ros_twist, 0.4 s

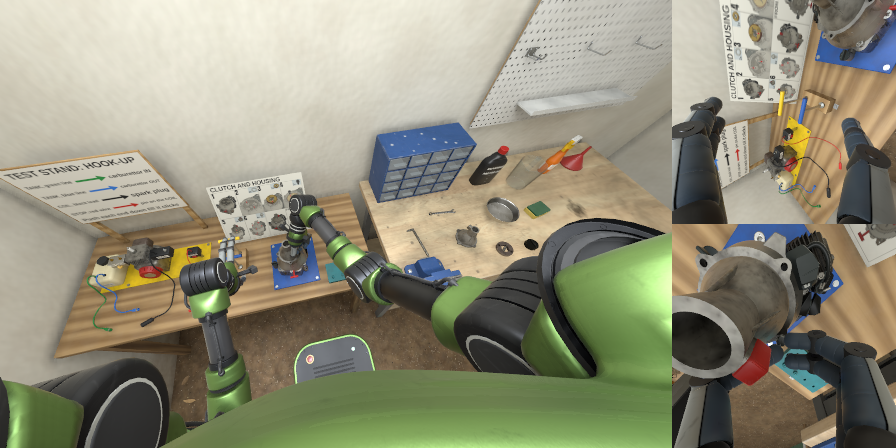R 528 41 985, 2 -1 -100, 79 -62 3, 0, tips 0 -9 129, 12 9 131, -12 7 130. L 447 248 1147, 76 5 -64, -64 -5 -76, 126, tips 0 75 145, 12 -74 147, -12 -74 147. Base. Head -12 58. Camera 101 -13 1834, 52 -11 -85, -21 -98 0

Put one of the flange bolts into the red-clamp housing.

right_twist: {linear: {x: -0.004, y: -0.005, z: 0.005}, angular: {x: 0.00, y: 0.00, z: 0.00}}
right_gripper: {position: 0.000}
right_thumb: {thumb_x: 0.000, thumb_y: 0.000, thumb_z: 0.000}
right_index: {index_x: 0.000, index_y: 0.000, index_z: -0.004}
right_middle: {middle_x: 0.000, middle_y: 0.000, middle_z: 0.000}
left_twist: {linear: {x: 0.000, y: 0.000, z: 0.000}, angular: {x: 0.00, y: 0.00, z: 0.00}}
left_gripper: {position: 0.126}
left_thumb: {thumb_x: 0.000, thumb_y: 0.000, thumb_z: 0.000}
left_index: {index_x: 0.000, index_y: 0.000, index_z: 0.000}
left_middle: {middle_x: 0.000, middle_y: 0.000, middle_z: 0.000}
cmd_vel: {linear: {x: 0.000, y: 0.000}, angular: {z: 0.000}}
head: {pan: 0.00, tilt: 0.00}
